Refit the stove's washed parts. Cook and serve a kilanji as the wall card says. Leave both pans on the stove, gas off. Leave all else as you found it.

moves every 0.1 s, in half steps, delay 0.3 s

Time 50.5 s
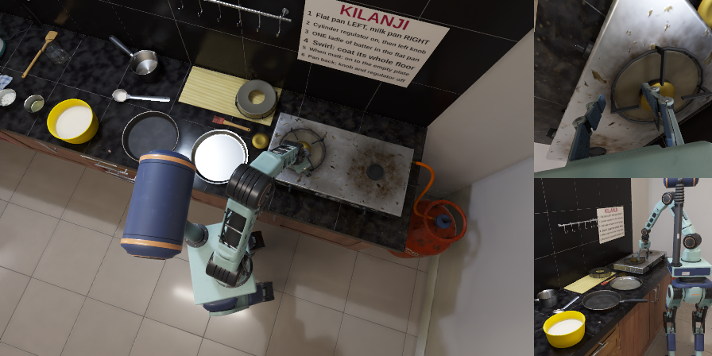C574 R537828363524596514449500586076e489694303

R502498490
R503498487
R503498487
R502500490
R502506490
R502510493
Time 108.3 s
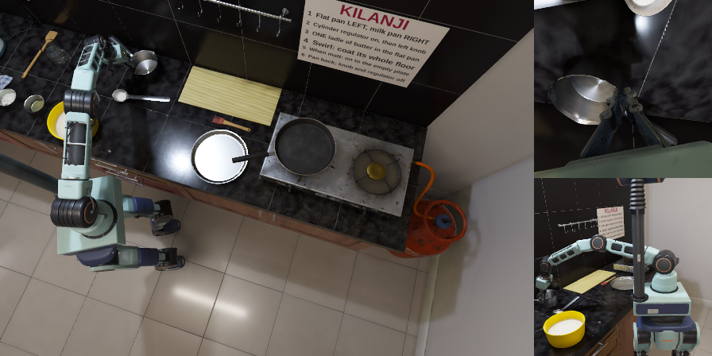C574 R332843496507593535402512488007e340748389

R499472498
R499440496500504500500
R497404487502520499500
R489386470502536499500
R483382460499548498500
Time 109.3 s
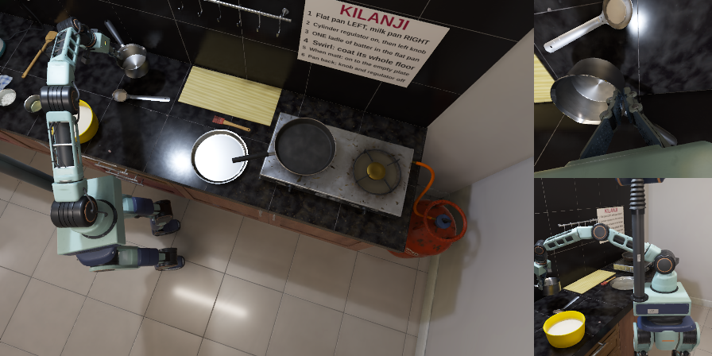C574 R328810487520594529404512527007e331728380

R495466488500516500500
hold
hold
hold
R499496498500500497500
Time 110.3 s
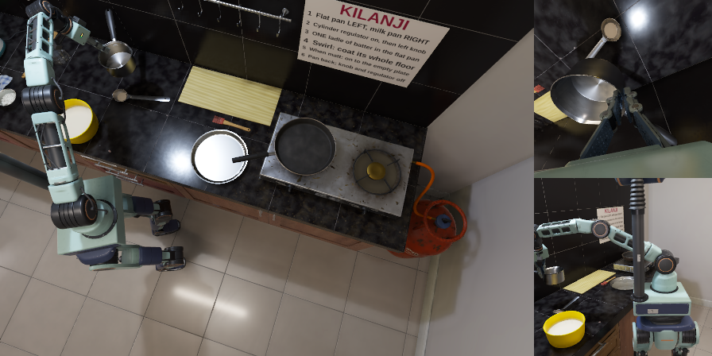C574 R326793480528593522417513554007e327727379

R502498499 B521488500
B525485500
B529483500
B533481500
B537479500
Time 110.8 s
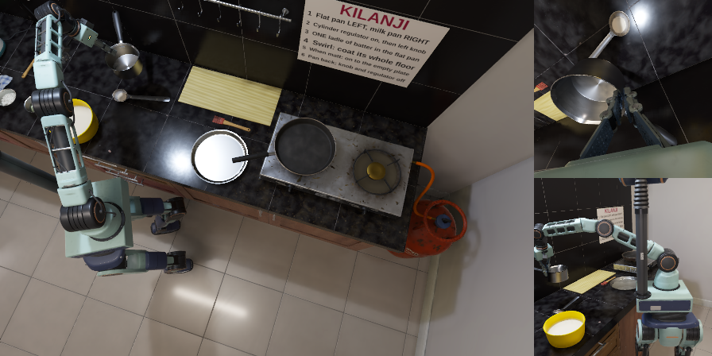C574 R336794477528594522417513554007e338726375

B540477500
B542476499
B545475499
B549472500
B551471500
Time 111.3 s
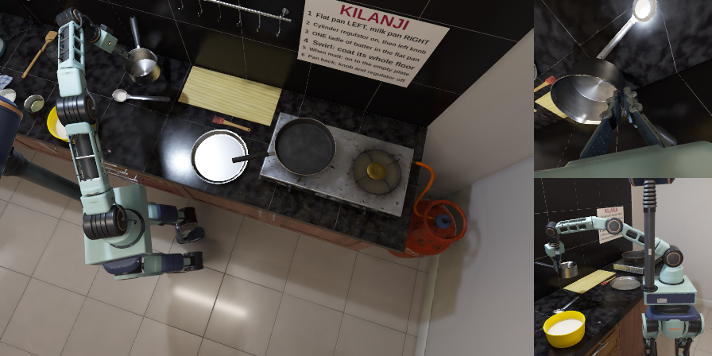C574 R358793470528594522417512554007e360726368

B553470500
B556468500
B558467500
B560466500
B560465499
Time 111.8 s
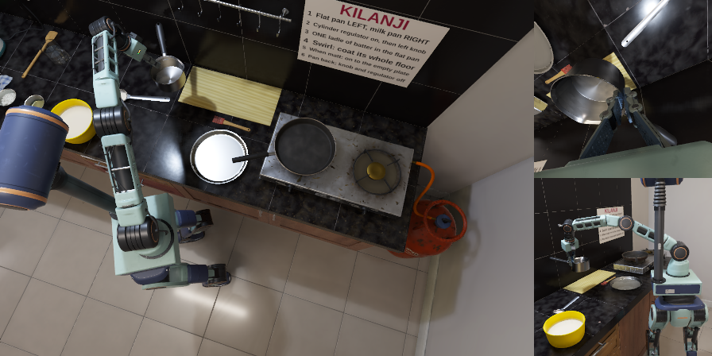C574 R388793461528593522417512554007e391726358

B563464499
B564464500
B564464500
B565462500
B565462500
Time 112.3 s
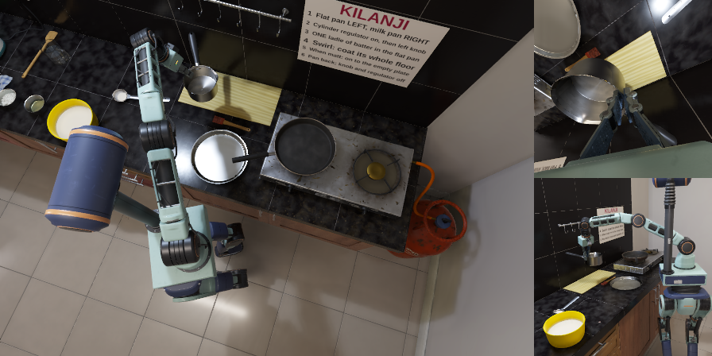C574 R425793449528593522417512554007e428726346

B565463500
B565463500
B565463499
B565463499
B563464500
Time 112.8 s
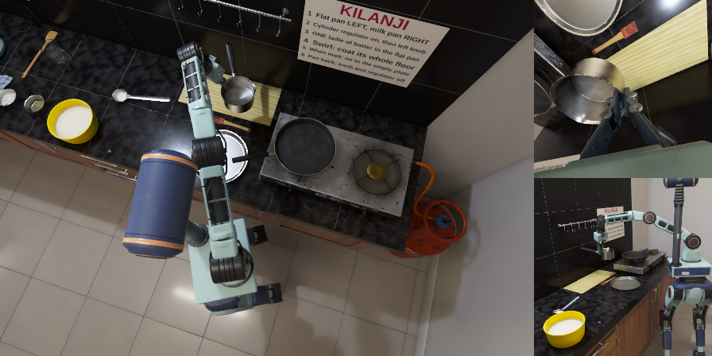C574 R464793436528594522417512554007e467726334

B561465500
R496498498500500497500 B561465500
B559466500
B558468500
B555469500
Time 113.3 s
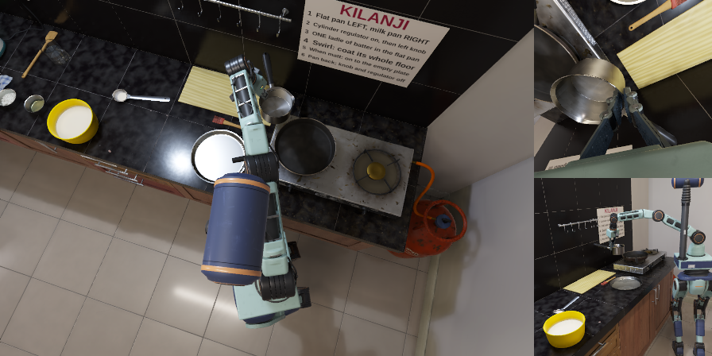C574 R502793424528593522417512554007e505726321

B553470500
B550471499
B548472499
B545474500
B542476500
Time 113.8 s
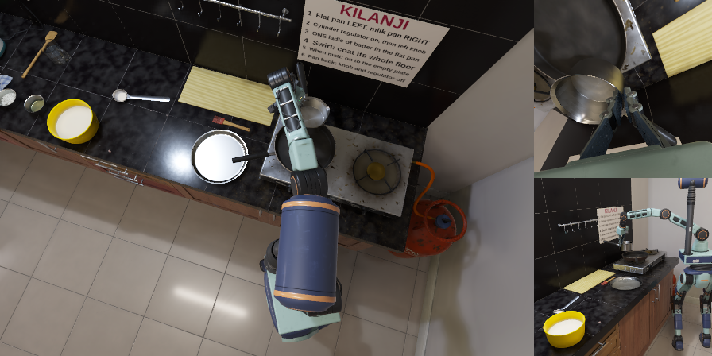C574 R535793413528593522417513554007e538726311

B538478500
B535480500
B532482500
B529484500
B524486500
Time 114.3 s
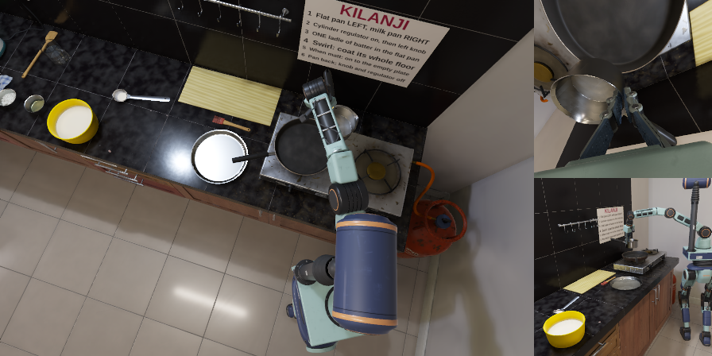C574 R561793405528593522417513554007e562726303

B520488500
B517491500
B513493500
B509495500
B505497500
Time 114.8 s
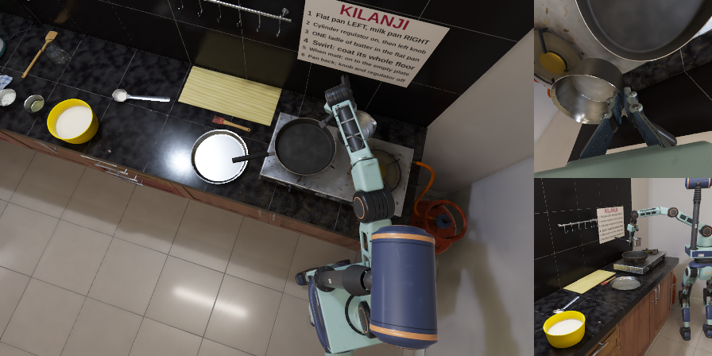C574 R576793400528593522417513554007e576726298

hold
hold
hold
R516506479
R534518454
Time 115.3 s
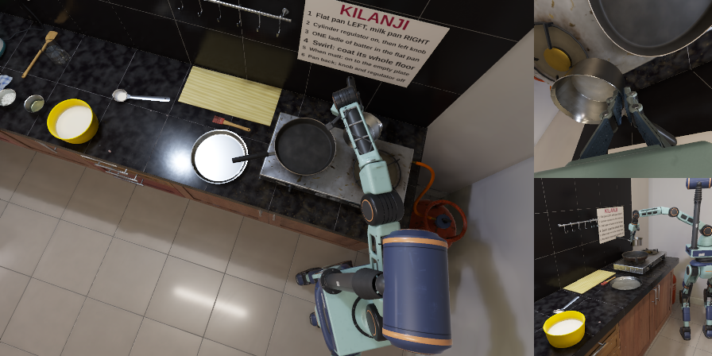C574 R580793399528593522417513554007e579726298

R555524429
R565530413
R570536409
R569538410497502497500
R554538427
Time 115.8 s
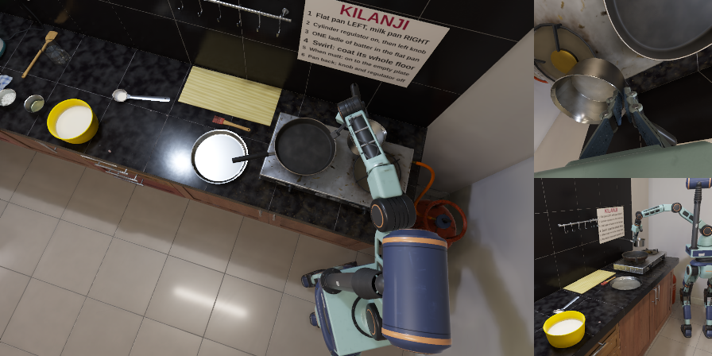C574 R588798388528593523417512554007e586709286

R538538448
R518534475
R505530493
R499524498
R499520498500500500523
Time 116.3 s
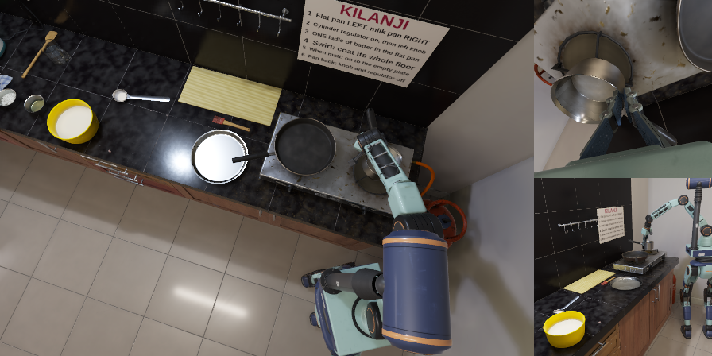C574 R603809370529593523417512554007e590701277

R499512498
hold
hold
hold
hold
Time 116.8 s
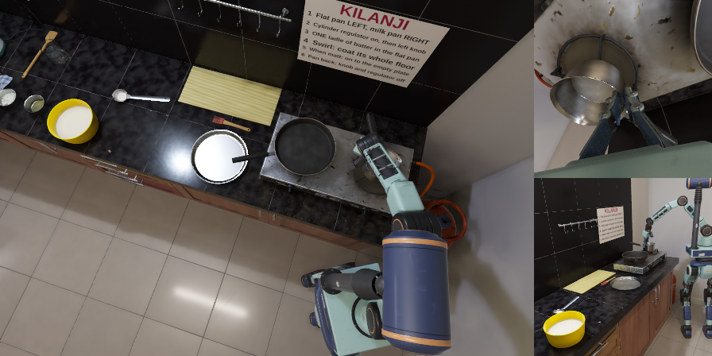C574 R603814369529593522417513555021e590702279

hold
hold
R499470498
R502440496500502500506
R527424486500510503500
R557428474499520506500
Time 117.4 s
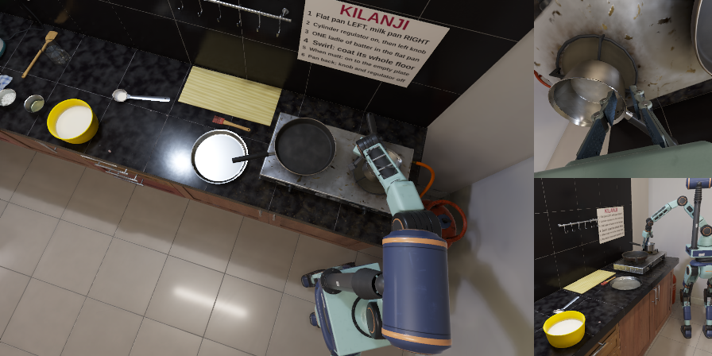C574 R603814369529593522417513555030e590701278

R589452463500530510500
R607478457499538511500
R614494453499542514500
R614498453499544514500
R616500452500544513500
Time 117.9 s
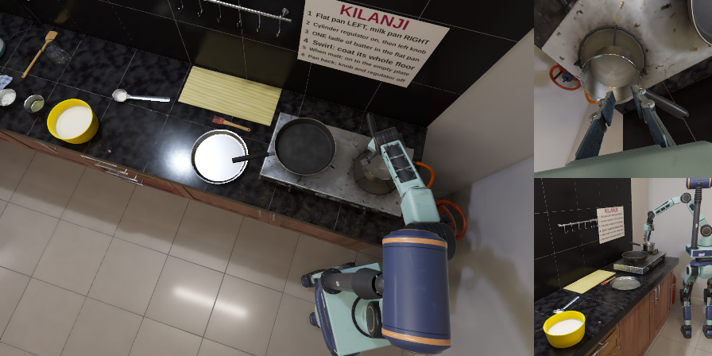C574 R617797362527595518427508568036e597695269

R615500455500544513500
R615500455500544513500
R615502455499544511500
R613512454497542513500
R613524454500542513500
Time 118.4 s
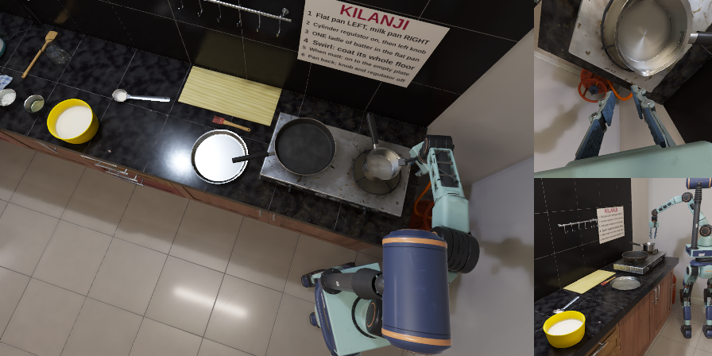C574 R648797349520598508461501592036e609695266

R607542457502538512500
R599558460499534508500
R587578467499528508500
R574594473499522506500
R561604476500516503500
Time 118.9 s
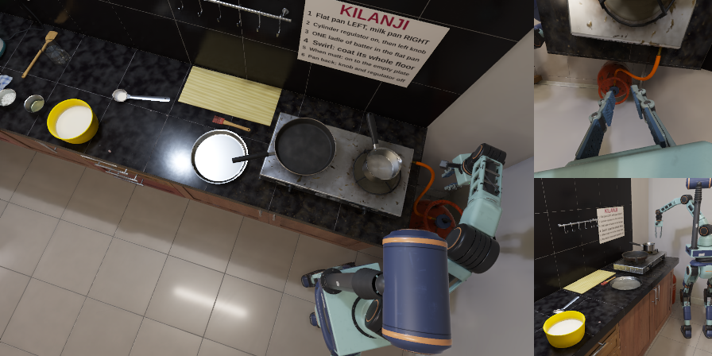C574 R678804337510600502498499600036e625703270

R550610479501512502500
R546614483501510502500
R546614483501510502500
R546614483501510502500
R543612483501510502500
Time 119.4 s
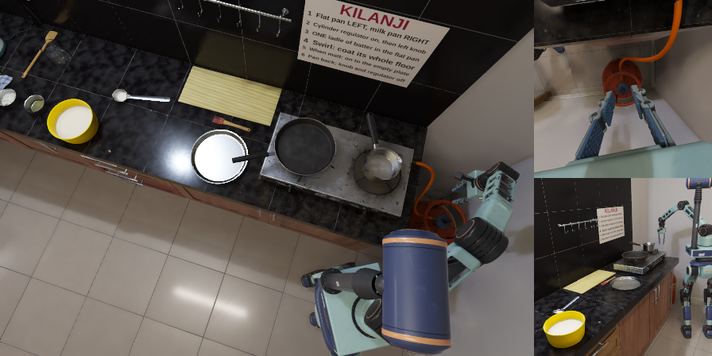C574 R696831329504600499516500599036e640719276

R544616482501510502500
R546614483501508502500
R546612483501508502500
R541606484502508499500
R534588488502508499500
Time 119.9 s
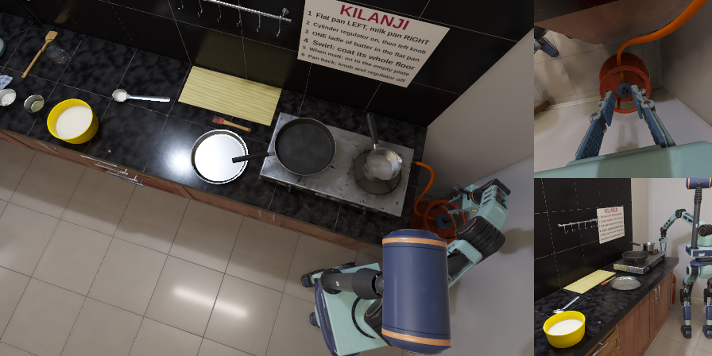C574 R708862324501600499525501597036e654743280

R526562491502506499500
R515530496
R504508499500500500500
hold
hold
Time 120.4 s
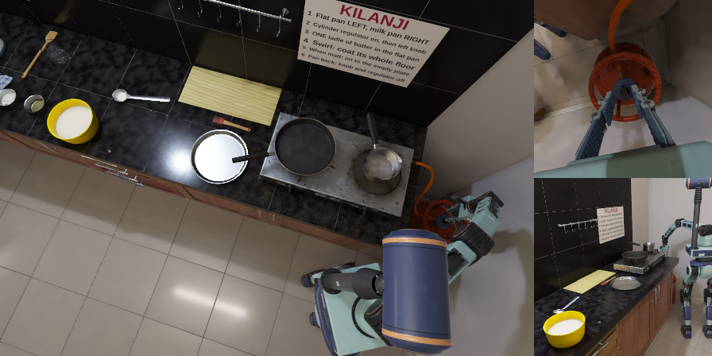C574 R717886321500600499531501595036e660763279

R518496493
R535494486
R530496489500498500500
hold
hold
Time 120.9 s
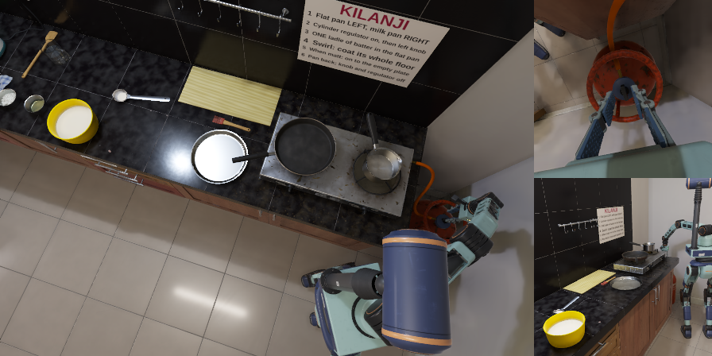C574 R720885320500600499531501595036e662765277

hold
R500526500
R502552499
R500564497
R502556499
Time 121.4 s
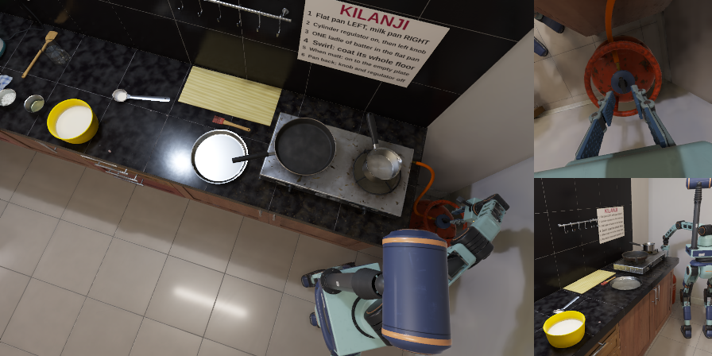C574 R722885319500600499530500595036e662768277

R500548500502498499500
R501536502
R501520502
hold
hold
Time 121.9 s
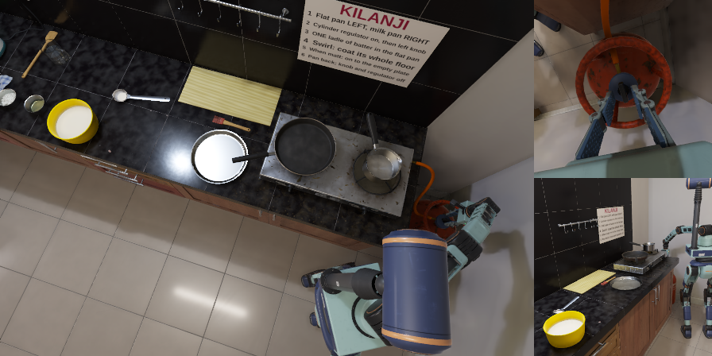C574 R722900318500600499529501596036e662783275

R500500500500500500472
hold
hold
hold
hold
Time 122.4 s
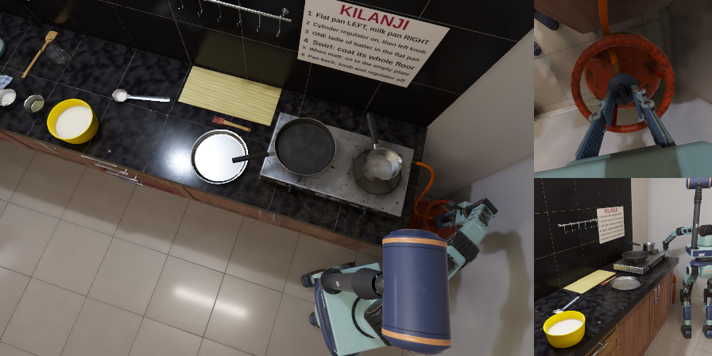C574 R722902319500600500529500596029e662784275

hold
R500500500500502500496
R500500500500502500504
hold
hold
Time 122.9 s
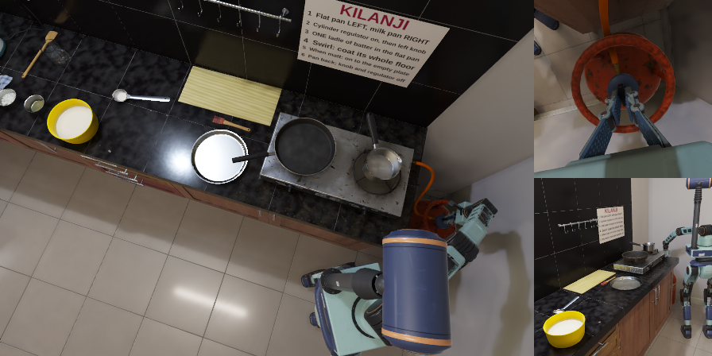C574 R722902318500600500529500596011e662784275

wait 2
R500500500500490500500
R500500500500476500500
R500500500500460500500
R501498502500446500500
R501498502502432499500
R501498502502420499500
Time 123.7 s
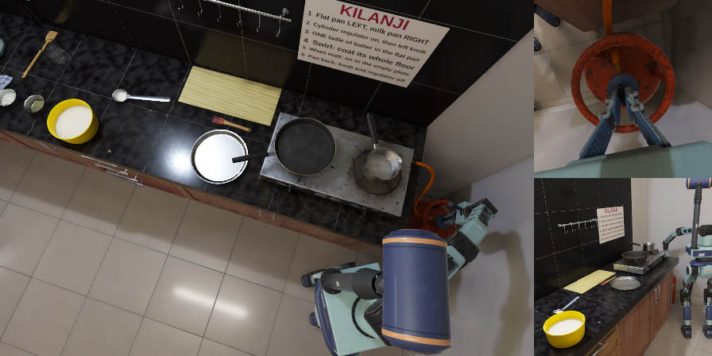C574 R722902318500600499518500598011e662784275

R501498502502412499500
R501498502502406499500
R501498502502408499500
R500498503502414499500
R500498503502426499500
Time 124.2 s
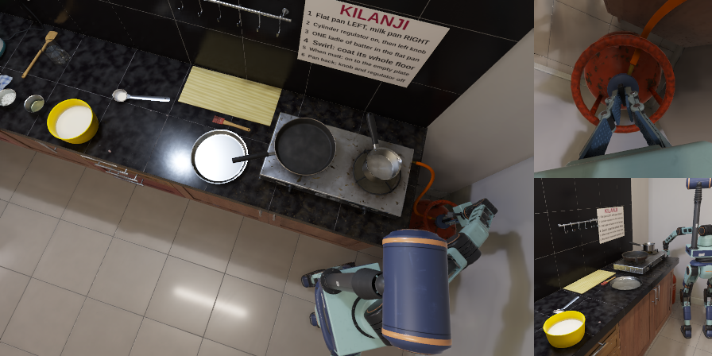C574 R722902318500600500451500587011e664784273

R500498503502440499500
R500498503502454499500
R500498503502466499500
R500498503502480499500
R500498503502492499500
